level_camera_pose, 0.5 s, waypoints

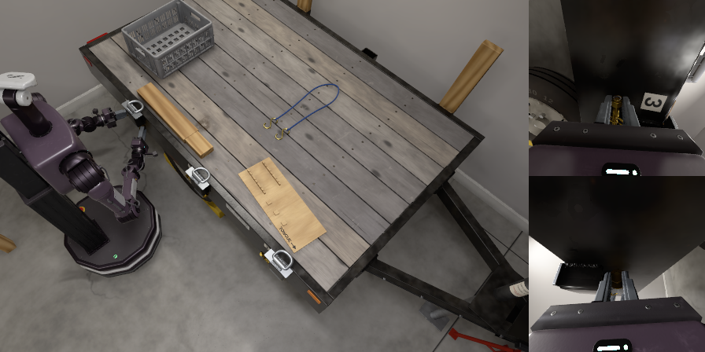R -595 1611 1159, 3 -8 100, 10 99 8, 18. L -704 1611 1274, 83 16 53, 12 -99 11, 18. Base. Camera 2246, 3 88 48, 100 -4 0
R351903540503492600510599508018 L324903568583516553512401511018 B500500500

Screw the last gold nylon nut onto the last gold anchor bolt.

R351902540501518598480596482000 L324903568578462549471408474000
